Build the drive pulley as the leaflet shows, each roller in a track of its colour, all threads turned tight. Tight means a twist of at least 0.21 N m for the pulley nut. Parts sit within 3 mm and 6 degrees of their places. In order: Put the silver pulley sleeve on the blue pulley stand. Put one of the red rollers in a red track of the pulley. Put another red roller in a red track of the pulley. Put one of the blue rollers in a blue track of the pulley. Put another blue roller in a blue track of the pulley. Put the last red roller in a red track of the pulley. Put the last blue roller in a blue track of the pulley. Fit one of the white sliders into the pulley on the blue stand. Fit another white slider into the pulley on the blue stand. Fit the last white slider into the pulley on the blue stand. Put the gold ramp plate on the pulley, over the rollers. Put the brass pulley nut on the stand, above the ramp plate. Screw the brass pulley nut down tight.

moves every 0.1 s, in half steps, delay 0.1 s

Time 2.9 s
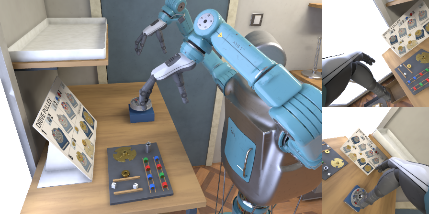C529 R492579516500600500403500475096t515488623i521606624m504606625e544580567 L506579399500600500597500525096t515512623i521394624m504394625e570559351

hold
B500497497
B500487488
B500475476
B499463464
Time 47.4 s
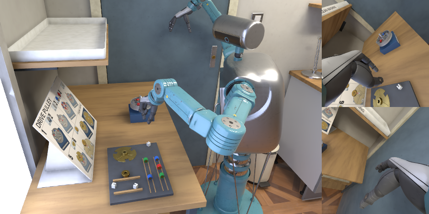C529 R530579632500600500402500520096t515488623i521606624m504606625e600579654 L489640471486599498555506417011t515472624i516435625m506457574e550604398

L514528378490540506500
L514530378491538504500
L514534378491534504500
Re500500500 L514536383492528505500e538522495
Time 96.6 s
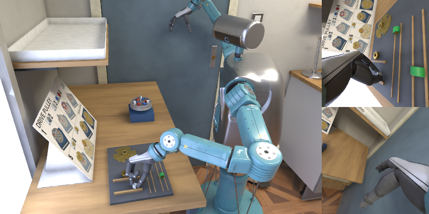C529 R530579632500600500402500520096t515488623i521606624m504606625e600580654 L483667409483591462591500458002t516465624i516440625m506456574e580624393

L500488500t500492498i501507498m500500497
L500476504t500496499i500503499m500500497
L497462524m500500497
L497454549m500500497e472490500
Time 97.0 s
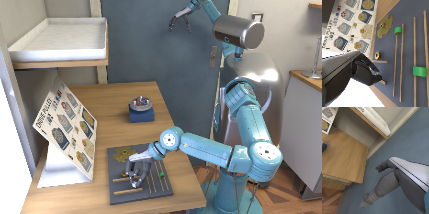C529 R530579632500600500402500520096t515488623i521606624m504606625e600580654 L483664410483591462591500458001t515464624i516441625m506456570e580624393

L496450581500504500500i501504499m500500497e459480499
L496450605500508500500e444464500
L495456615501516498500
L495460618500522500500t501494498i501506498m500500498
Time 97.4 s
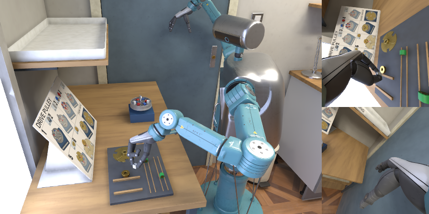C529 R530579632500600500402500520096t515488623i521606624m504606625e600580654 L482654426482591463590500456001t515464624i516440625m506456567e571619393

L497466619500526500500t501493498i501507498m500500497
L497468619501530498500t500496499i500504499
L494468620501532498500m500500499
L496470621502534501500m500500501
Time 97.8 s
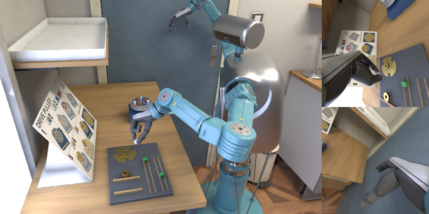C529 R530579632500600500402500520096t515488623i521606624m504606625e600580654 L481646451476591467580499440001t515464624i516440625m507456564e556606396

L496474621502536501500t501494498i501506498m500500501e431434545
L496476621500536500500t501493498i501507498m500499500
L494476620500536500500t501492497i501508497m500499499
L494478620503536499500t501493498i501507498m500499498
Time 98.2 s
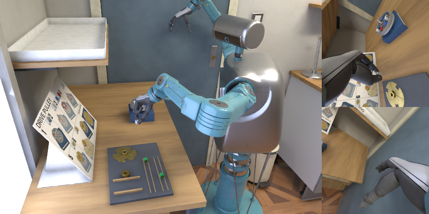C529 R530579632500600500402500520096t515488623i521606624m504606625e600580654 L479640478468591474562499421001t515464624i516440625m507456565e540591406

L494480620503536499500t501492498i501508498e440456574
L495482622502534501500t501491497i502509497e443458580
L495486622502532501500t501489496i502511496e446470584
L495490622500528500500e448478592
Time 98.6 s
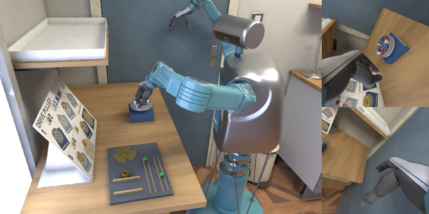C529 R530578632500600500402500520096t515488623i521606624m504606625e600580654 L478636504463591483539499408001t515464624i516441625m507455563e527581422

L493496621500524500500e451486599
L493504621502520501500e458492598
L494514613502514501500e464500600
L496526597e471508592
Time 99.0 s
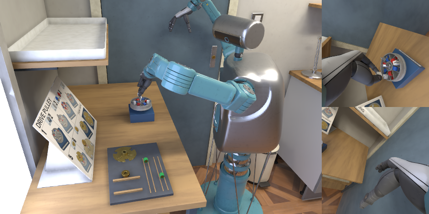C529 R530579632500600500402500520096t515488623i521606624m504606625e600580654 L477635531461591490522499402001t515464624i516441625m507455563e516578443

L496532565e481514561
L497532533e488516532
L497522510502500501500t501491497i501509497e494510510
Lt501495499i501505499
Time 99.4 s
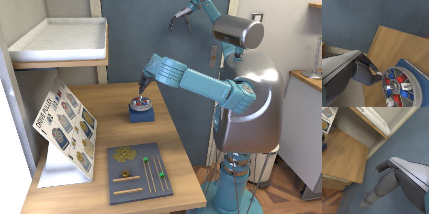C529 R530579632500600500402500520096t515488623i521606624m504606625e599580654 L476641547460591491519499402001t515464624i516441625m507455563e511580458

Lt500496499i500503499m500501501
hold
Lm500501502
Lt501496499
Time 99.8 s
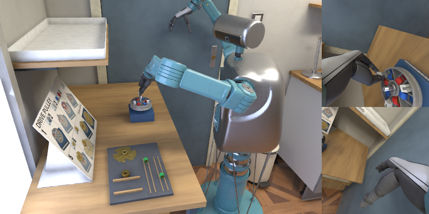C529 R530579632500600500402500520096t515488623i521606624m504606625e600579654 L476642547460591492519499402002t515464624i516440625m507455563e511580458

L501500498
L504502498505498499500
L505502496509496496500
L502504497
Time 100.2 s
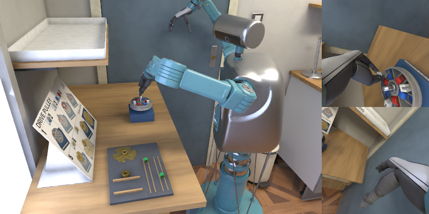C529 R530579632500600500402500520096t515488623i521606624m504606625e600579654 L476643547460592493520501402002t516465624i516440625m507456565e511581457

hold
L500504500
L500504500
L500506500
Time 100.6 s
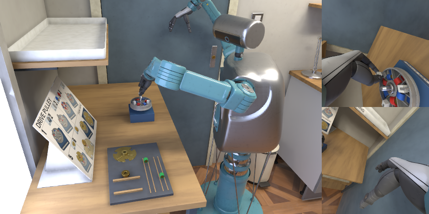C529 R530579632500600500402500520096t515488623i521606624m504606625e600579654 L477643546462592495521503402002t516465624i516440625m507456565e511582456

Lt500496499
L500502500t500499500i500501500
Lt500501500i500499500
Lt500501500i500498500
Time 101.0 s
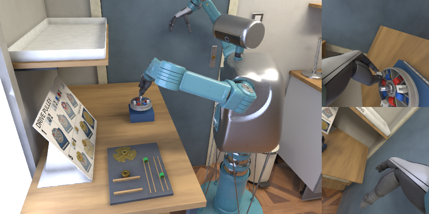C529 R530579632500600500402500520096t515488623i521606624m504606625e600579654 L477644546462592495521503402002t516465624i516440625m507456565e511582456

Lt500502500i500498500
Lt500502500i500498500
Lt500503500m500500501
Lt500503500m500502503
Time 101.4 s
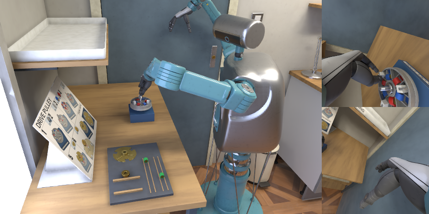C529 R530579632500600500402500520096t515488623i521606624m504606625e600579654 L477644546462592495521503402005t515467624i516438625m507456565e511582456

Lm500502504
Lt500502500m500500507
Li500499500
hold
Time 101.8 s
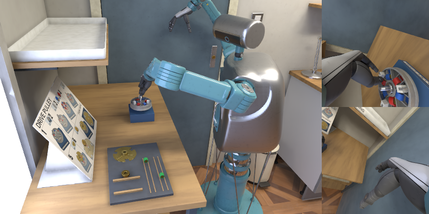C529 R530579632500600500402500520096t515488623i521606624m504606625e600579654 L477644546462592495521503402007t515470624i516437625m507458569e511582456

Lm499500502
Lt500501500m499500502
L500494500
L500490500500496500500
L499488502502482497500i499500500
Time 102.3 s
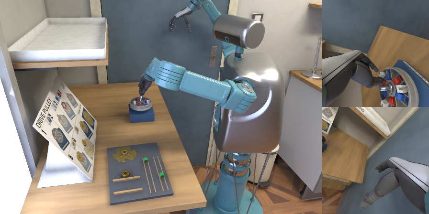C529 R530579632500600500402500520096t515488623i521606624m504606625e600579654 L477644546462592495521503402010t515471624i516436625m506457574e511582456

L498492503502466492500
L496494502504450489500e503484534
L496496502505438487500
L495496501507434488500
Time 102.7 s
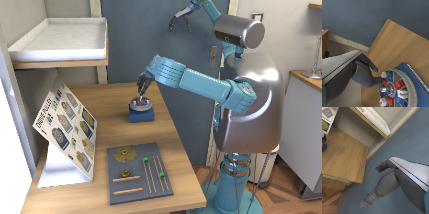C529 R530579632500600500402500520096t515488623i521606624m504606625e600580654 L477642546467594490538503408010t515471624i515435625m506457574e511580460

L495496501510432487500
L495498501512432488500e504490544
L494500499511432490500
L494500499514432492500
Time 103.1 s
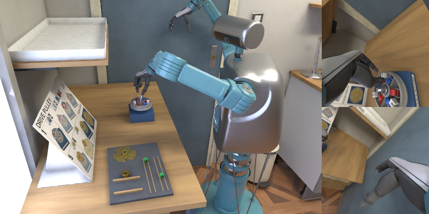C529 R530578632500600500402500520096t515488623i521606624m504606625e600580654 L476641546484597483578502437010t515471624i515435625m506457574e512578469

L496502500516432493500
L497504498515432495500e506498541
L499504497514432496500
L498502499513436501500
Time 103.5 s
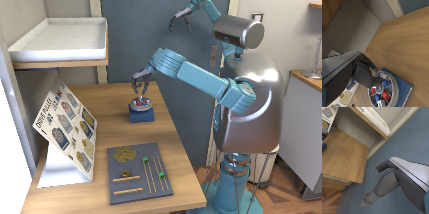C529 R530579632500600500402500520096t515488623i521606624m504606625e600580654 L475642546498599490599501489010t515471624i515435625m506457574e513578477

L500504500512444503500
L501504498511458502500
L501504498506472501500
hold
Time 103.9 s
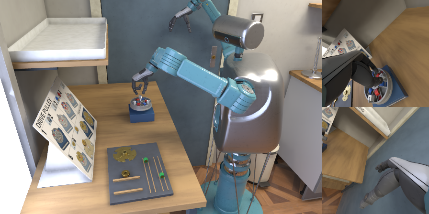C529 R530579632500600500402500520096t515488623i521606624m504606625e600580654 L476643546500600499595500530010t515471624i515435625m506457574e513579483

hold
L498500499500500500500
hold
hold
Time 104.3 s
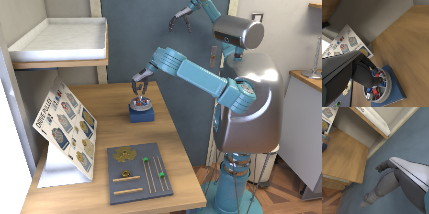C529 R530579632500600500402500520096t515488623i521606624m504606625e600580654 L476643546500600500594500535010t515471624i515435625m506457574e513579484

hold
L500510500
L501518503
L501520503i501500500
L500516500
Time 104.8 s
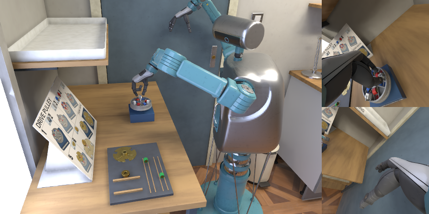C529 R530579632500600500402500520096t515488623i521606624m504606625e600580654 L475645546500600500594500535010t515471624i515435625m506457574e513580485

L500512500
L500508500i499500500
Le501498505
hold
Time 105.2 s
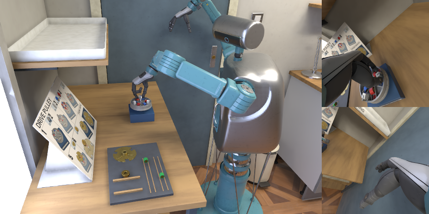C529 R530579632500600500402500520096t515488623i521606624m504606625e600580654 L475647546500600500594500535010t515471624i516435625m506457574e512582485

hold
Lt500498500i500502500
Lt500496500i500505500
hold
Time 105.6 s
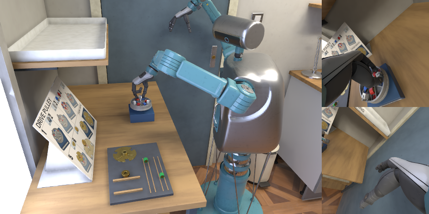C529 R530579632500600500402500520096t515488623i521606624m504606625e600580654 L475647546500600500594500535010t515471624i515435625m506457574e513581485

Lt500496500i500505500
Lt500496500i501505500
Li501505500
Lt500499499i500502499
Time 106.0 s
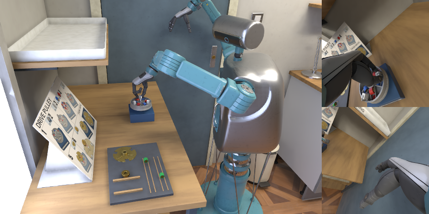C529 R530579632500600500402500520096t515488623i521606624m504606625e600580654 L475648546500600500594500535003t515467624i516441626m506457574e513581485

Lt501494498i501506497m500500498
Lt501489497i501511496m501500497
Lt501487496i502512496
Lm500500497
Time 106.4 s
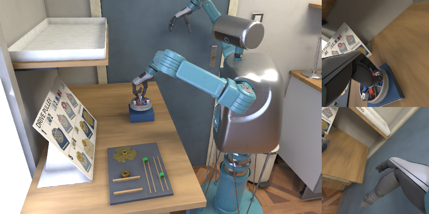C529 R530579632500600500402500520096t515488623i521606624m504606625e600580654 L475648546500600500594500535002t515466624i516443625m506456573e513581485

L500500500500508500500i502512496m500500497
L500500500500514500500m500500497
L500498500500516500500m500500497
L500498500500516500500
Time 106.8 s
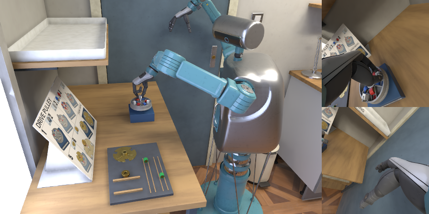C529 R530579632500600500402500520096t515488623i521606624m504606625e600580654 L476648546500600500595500531001t515465624i516442625m506456569e512581484

L500500500500510500500m500500497
Lt501491498i502509497
Lt500497499i500503499m500500501
Lt500501500i500499500
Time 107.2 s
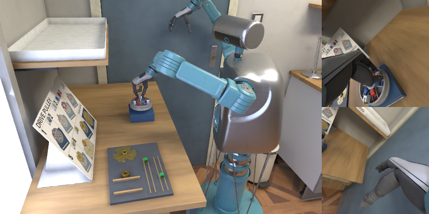C529 R530579632500600500402500520096t515488623i521606624m504606625e600580654 L475647546500600500597500523001t515465624i516442625m507456566e512581482

Lt500501500
Lt500502500i500498500
Lt500502500
Lt500503500i499497500
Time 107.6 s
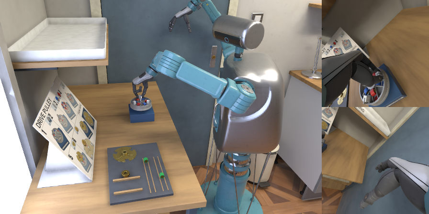C529 R530579632500600500402500520096t515488623i521606624m504606625e600580654 L475647546500600500597500523004t515467624i516440626m507456568e512581482

Li499496500m500500501
Lm500500502
Lm500500502
Li500499500m500500502
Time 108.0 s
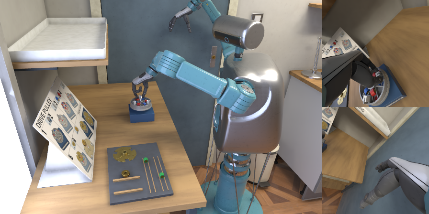C529 R530579632500600500402500520096t515488623i521606624m504606625e600580654 L475647546500600500597500524008t515470624i515437626m507456569e512581482

Lm500500502
Lm500500502
Lm500500502
Lm500500502
L500498500
L500488500m500500502
L499476497
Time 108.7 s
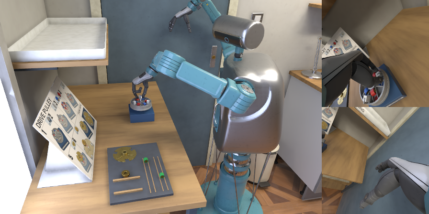C529 R530579632500600500402500520096t515488623i521606624m504606625e600580654 L475647546500600500597500523009t515470624i515436626m507456573e512581482

L498460480
L494452455501504498500t500503500i500497500e507466448
L489460419501524498500t500508500i500493500
L485478391500546500500i500493500
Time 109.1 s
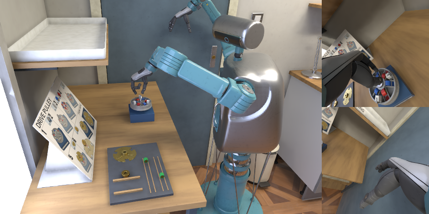C529 R530579632500600500402500520096t515488623i521606624m504606625e600580654 L474639540500600500598500520011t515471624i515435626m507456575e513576476

L485496384500562500500
L487506392500570500500e525530340
L490510403500574500500e536538356
L489512408498574499500e540548377
